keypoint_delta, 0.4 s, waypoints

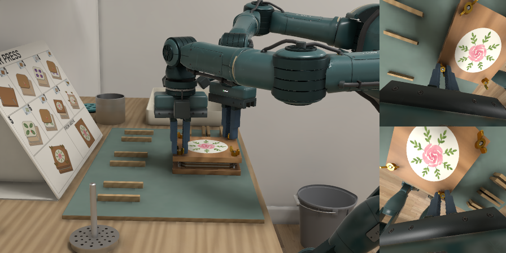R 106 326 1096, 0 100 -1, -70 1 71, 12. L -15 327 979, 0 100 1, 99 0 11, 12. Base. Camera 392, 1 27 96, 100 -2 0

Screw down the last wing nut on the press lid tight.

R499500501528500474475500529 L500500500488500495512500498 B500500500
